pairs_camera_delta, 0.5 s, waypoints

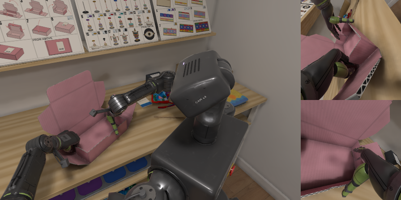R -199 129 959, -3 83 56, -45 -51 73, 96, tips 7 -24 117, 24 128 112, 4 153 103, -17 139 103, -31 106 101. L -357 224 864, -23 58 78, -58 56 -59, 0, tips 13 -41 124, 20 -54 126, 5 -54 125, -12 -56 121, -33 -80 111. Base. Camera 1466, 2 -82 -57

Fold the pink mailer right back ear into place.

R: position x=+0 y=+2 z=+1 rotation rx=-1.2 ry=+0.3 rz=-0.6 thumb thumb_x=+0 thumb_y=+0 thumb_z=+1 index index_x=+0 index_y=+0 index_z=+0 middle middle_x=+2 middle_y=-4 middle_z=+4 ring ring_x=+2 ring_y=-3 ring_z=+4 little little_x=+0 little_y=+1 little_z=-2 | L: position x=+0 y=+0 z=+0 rotation rx=-0.1 ry=+0.0 rz=-0.1 grip=+1 thumb thumb_x=+4 thumb_y=-17 thumb_z=-7 index index_x=+0 index_y=+8 index_z=-3 middle middle_x=+0 middle_y=+5 middle_z=-2 ring ring_x=-1 ring_y=+2 ring_z=+0 little little_x=+0 little_y=+0 little_z=+0
